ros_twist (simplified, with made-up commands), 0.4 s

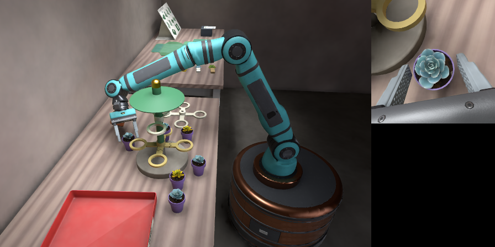R 833 -34 63, -10 66 -74, 99 15 0, 68. Base. Camera 779 913 747, -18 -81 -56, -97 22 -1

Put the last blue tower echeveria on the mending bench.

twist: {linear: {x: 0.001, y: -0.012, z: 0.016}, angular: {x: 0.00, y: 0.00, z: 0.00}}
gripper: {position: 0.071}
cmd_vel: {linear: {x: 0.000, y: 0.000}, angular: {z: 0.000}}
